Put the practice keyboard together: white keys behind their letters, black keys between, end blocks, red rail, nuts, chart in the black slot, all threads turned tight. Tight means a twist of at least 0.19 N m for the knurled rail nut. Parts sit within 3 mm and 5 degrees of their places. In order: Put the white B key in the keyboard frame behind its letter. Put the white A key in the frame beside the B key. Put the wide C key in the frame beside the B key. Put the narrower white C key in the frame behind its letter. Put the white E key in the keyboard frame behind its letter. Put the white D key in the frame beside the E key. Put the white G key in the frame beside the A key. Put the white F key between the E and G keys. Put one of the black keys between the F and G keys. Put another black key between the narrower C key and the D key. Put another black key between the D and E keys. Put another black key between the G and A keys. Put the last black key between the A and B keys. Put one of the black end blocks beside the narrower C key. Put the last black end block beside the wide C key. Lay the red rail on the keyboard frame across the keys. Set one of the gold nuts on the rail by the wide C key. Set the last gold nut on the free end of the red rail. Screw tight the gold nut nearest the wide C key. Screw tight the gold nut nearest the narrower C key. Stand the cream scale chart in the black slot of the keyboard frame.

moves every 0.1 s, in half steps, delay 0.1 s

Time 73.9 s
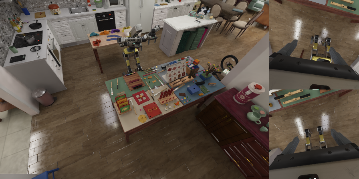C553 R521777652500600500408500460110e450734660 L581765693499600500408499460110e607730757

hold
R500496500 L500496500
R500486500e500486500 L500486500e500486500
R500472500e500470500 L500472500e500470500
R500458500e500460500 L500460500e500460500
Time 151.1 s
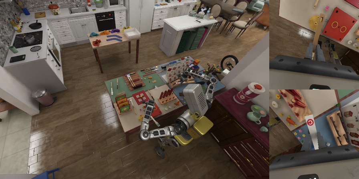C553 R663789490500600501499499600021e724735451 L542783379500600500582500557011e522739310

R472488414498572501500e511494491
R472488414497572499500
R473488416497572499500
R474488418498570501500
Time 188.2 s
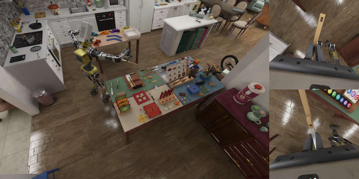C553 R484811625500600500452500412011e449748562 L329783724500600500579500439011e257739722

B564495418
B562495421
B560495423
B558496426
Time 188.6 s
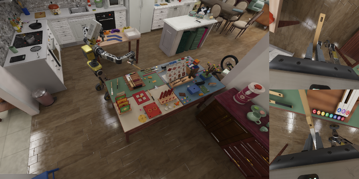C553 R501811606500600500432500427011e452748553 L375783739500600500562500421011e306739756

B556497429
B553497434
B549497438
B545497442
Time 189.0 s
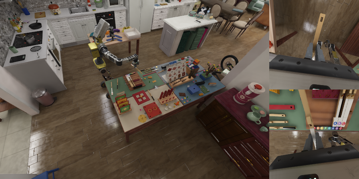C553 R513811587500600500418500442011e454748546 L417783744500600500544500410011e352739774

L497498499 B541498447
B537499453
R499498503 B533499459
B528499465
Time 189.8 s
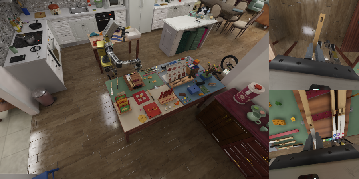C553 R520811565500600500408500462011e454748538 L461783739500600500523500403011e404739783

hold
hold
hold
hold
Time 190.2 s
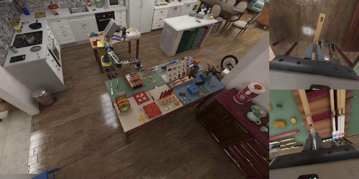C553 R520811565500600500408500462011e454747538 L461783739500600500523500403011e405739783

R501512506
R501526513500498500500
R502548522500496500500
R502566527500496500500
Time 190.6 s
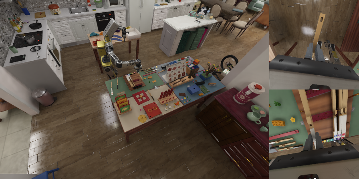C553 R520817568500600500408500461011e456749539 L461783739500600500523500403011e405739783

R501576521500496500500
R500572512
R500554504
R501536502
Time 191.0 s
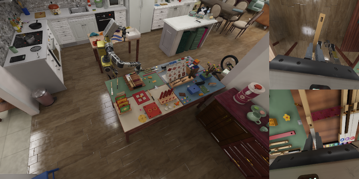C553 R521832571499600500409500459011e460752542 L461783739500600500523500403011e405739783

R500518500
hold
hold
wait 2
R500500500
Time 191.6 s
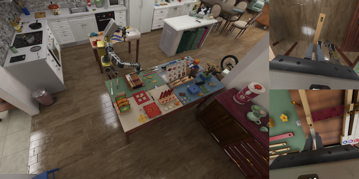C553 R521834571500600500409500459011e460753542 L461783739500600500523500403011e405739783

R502504499
R502508499
R500508500
R500510500
R500510500
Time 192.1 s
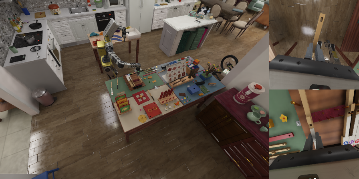C553 R521835571500600500409500459011e460753542 L461783739500600500523500403011e405739783

R500510500
R500510500
R500510500
R500508500
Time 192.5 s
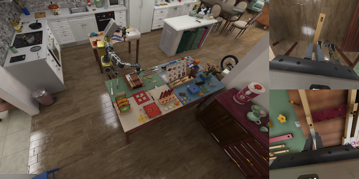C553 R521838571500600500409500459011e461754543 L461783739500600500523500403011e405739783

R500508500
R500510500
R500510500
R500510500
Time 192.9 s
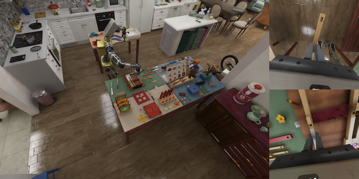C553 R521840571500600500409500459011e462755543 L461783739500600500523500403011e405739783

R500510500
R500510500
R500508500e508496505
R500508500
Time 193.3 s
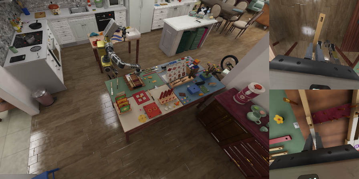C553 R521842571500600500409500459011e462755544 L461783739500600500523500403011e405739783

hold
R500504500
R499502498500500500510
R500500500500500500505
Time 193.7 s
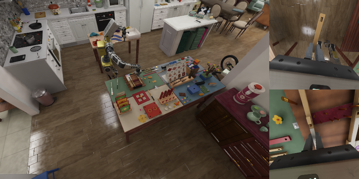C553 R521843571500600500409500459011e463755544 L461783739500600500523500403011e405739783

hold
hold
hold
hold
R500488500
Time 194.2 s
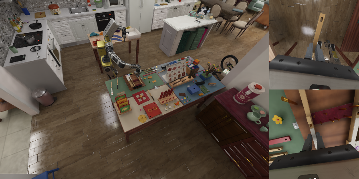C553 R521843571500600500409500459016e463755544 L461783739500600500523500403011e405739783

R499474498
R499454498
R499436498500496500500
R498428497500482500500
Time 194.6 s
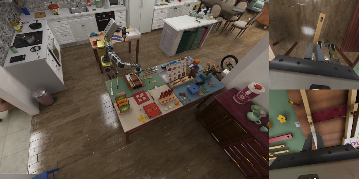C553 R521834570500600500409500458016e460752542 L461783739500600500523500403011e405739783

R495430491500464500500
R491438485500448500500
R489450481501440502500
R489460481501436502500
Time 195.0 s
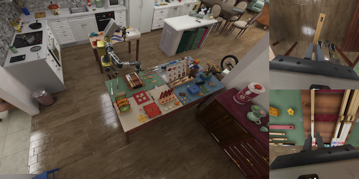C553 R519820568500600500430500429016e455750538 L461783739500600500523500403011e405739783

R489468481500434500500
R489474481500432500500
R490476483500434500500
R491480485500442500500
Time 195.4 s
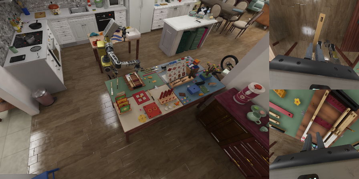C553 R517814564500600501473501404016e450749536 L461783739500600500523500403011e405739783

R492484486500450500500
R496490489500464500500
R496494493498478501500
R498498497498490501500
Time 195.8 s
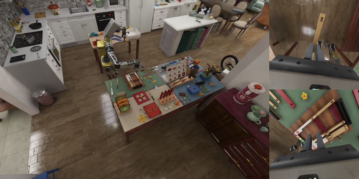C553 R515811561500600500501500400016e448749535 L461783739500600500523500403011e405739783

hold
R500500500
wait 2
B501500500
B505500501
B512500503
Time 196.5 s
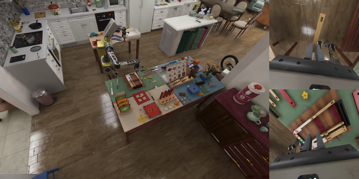C553 R516811561500600500502500400016e449749535 L462783739500600500523500403011e406739783

B520500504
B526500505
B532500507
B537500508
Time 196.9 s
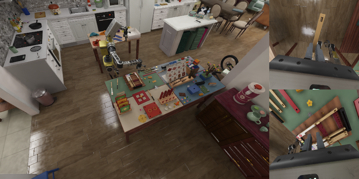C553 R528811566500600500504500400016e462749539 L471783743500600500524500403011e414739786

B542501509
B548501510
B553500511
B557500512
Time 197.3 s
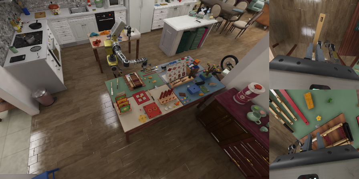C553 R551811575500600500507500400016e485749546 L488783750500600500527500404011e430739792

B560501513
B563501513
B566501514
B569501514
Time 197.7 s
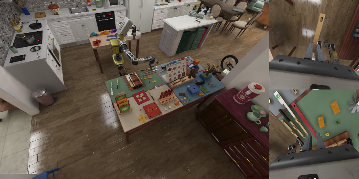C553 R580811588500600500511500401016e516749557 L511783761500600500531500405011e451739800

B571501515
B572501515
B572501515
B572501515
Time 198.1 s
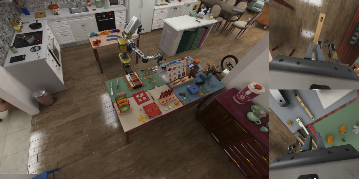C553 R614811605499600500515500401016e551749570 L537783774500600500536500407011e475739810

B571501515
B570501515
B568501514
B566501513
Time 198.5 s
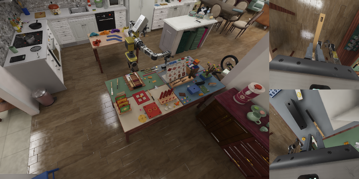C553 R646811623499600500520500402016e585749585 L562783788500600500540500408011e498739822

B563501513
B559500513
B555500512
B550500510
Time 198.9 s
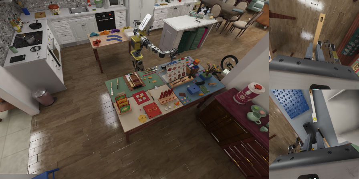C553 R673811639499600500524500403016e613749599 L582783801500600500543500410011e517739832

B546501509
B541501509
B535500508
B529500506
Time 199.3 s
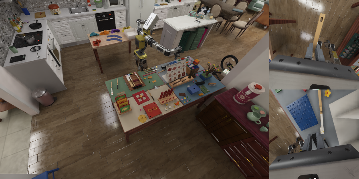C553 R691811651499600500526500403016e633749610 L596783811500600500546500411011e530739840

B523500504
B517500503
B510500503
hold
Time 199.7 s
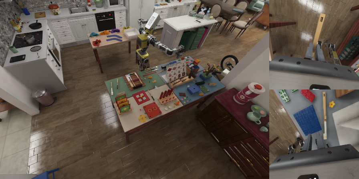C553 R699811657499600500527500404016e641749614 L602783815500600500547500412011e536739843

hold
hold
hold
hold
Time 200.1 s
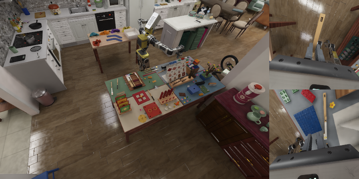C553 R698811657500600500527500404016e641749614 L601783815500600500547500412011e536739843

R507500491500502500505
R516502481
R532504467500504500500
R545506454500508500500
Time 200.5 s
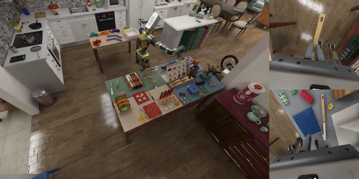C553 R702811652499600500525500403021e641749615 L601783815500600500547500412011e536739843

R551506449500508500500
R549506450500508500500
R536504462499506498500
R522504478
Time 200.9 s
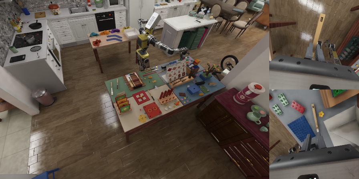C553 R712813642499600500520500402021e645750618 L601783815500600500547500412011e536739843

R510502489
hold
hold
hold
hold
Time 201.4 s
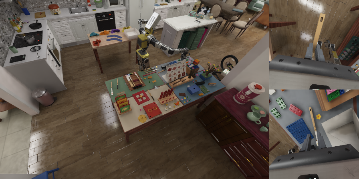C553 R713813641500600500520500402021e645750619 L601783815500600500547500412011e536739843

R502508499
R503516501
R503528501
R501534502
R500538500
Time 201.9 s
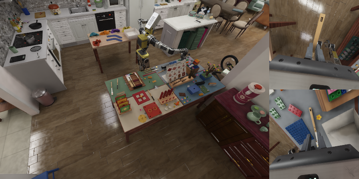C553 R714817641500600500520500402021e646751620 L601783815500600500547500412011e536739843

R500538500
R500536500
R500536500
R500536500
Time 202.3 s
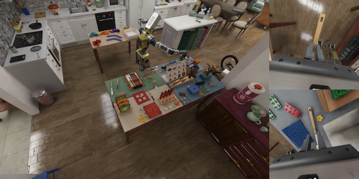C553 R714826641500600500520500402021e647753621 L601783815500600500547500412011e536739843

R500538500
R500538500
R500536500e508504509
R500536500
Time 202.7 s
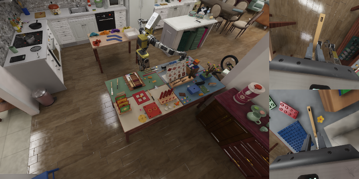C553 R714834641500600500520500402021e649755623 L601783815500600500547500412011e536739843

R501536502
R500538500
R500536500
R500536500
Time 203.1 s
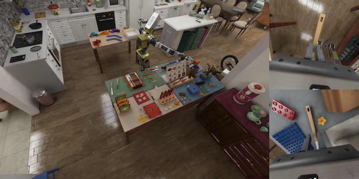C553 R714842641500600500520500402021e651758625 L601783815500600500547500412011e536739843

R500536500
R499530498
R500520500
R500510500
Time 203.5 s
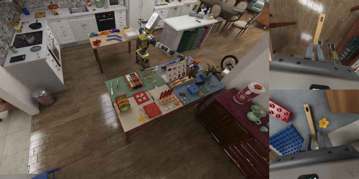C553 R714849641500600500520500402021e652761627 L601783815500600500547500412011e536739843

hold
hold
R500500500500500500479
hold
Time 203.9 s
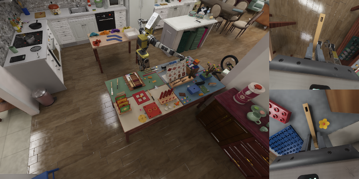C553 R714850641500600500520500402015e652761628 L601783815500600500547500412011e536739843

hold
hold
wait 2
R500486500
R500468500
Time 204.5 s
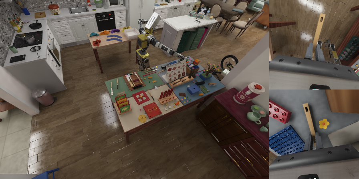C553 R714849641500600500520500402011e652760627 L601783815500600500547500412011e536739843

R499440503
R498420508
R490414530
R480422556501498502500
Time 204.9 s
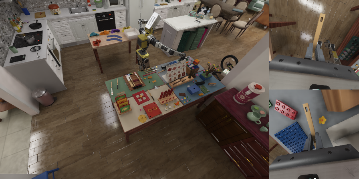C553 R713833644500600500520500402011e648755622 L601783815500600500547500412011e536739843

R471444580e497480495
R466466595500496500500e509482507
R464478603
R464480603501496502500
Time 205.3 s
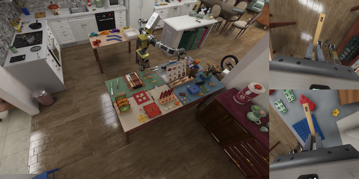C553 R706824664500600500522500402011e649751623 L601783815500600500547500412011e536739843

R463480602501496502500
R463480602501496502500
R464480603500496500500
R464478603500496500500
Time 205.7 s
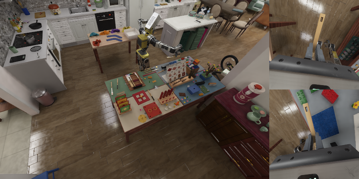C553 R698820686500600500525500403011e655751630 L601783815500600500547500412011e536739843

R463478602e533490555
R463480602501496502500e533488559
R464480603e530490566
R465480601500496500500e528492570
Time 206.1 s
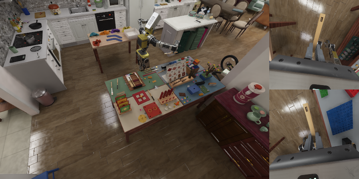C553 R689815709499600499527500404011e662749644 L601783815500600500547500412011e536739843

R466478595
R469482584500496500500
R479488562
R488492538
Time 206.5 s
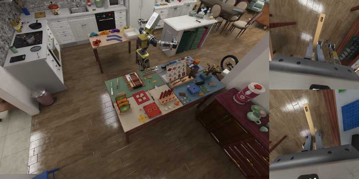C553 R683811727500600499530499405011e666748658 L601783815500600500547500412011e536739843

R495496515
R498500504
hold
R500500500
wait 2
B497500500
